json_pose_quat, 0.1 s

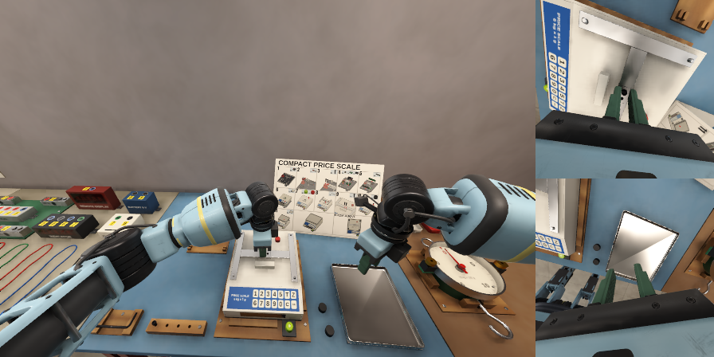R 379 -237 185, 1 0 -100, 51 -86 0, 33. L 468 30 102, 0 0 -100, 100 8 0, 14. Base. Camera 116 3 602, 84 3 -55, 3 -100 0
{"right": {"position": [0.379, -0.237, 0.185], "rotation": [0.000, -0.965, -0.263, -0.003], "gripper": 0.033}, "left": {"position": [0.468, 0.030, 0.102], "rotation": [0.001, 0.679, 0.734, -0.002], "gripper": 0.014}, "base": [0.000, 0.000, 0.000]}

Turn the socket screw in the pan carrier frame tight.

{"left": {"position": [0.468, 0.029, 0.102], "rotation": [0.001, 0.682, 0.731, -0.002], "gripper": 0.007}}
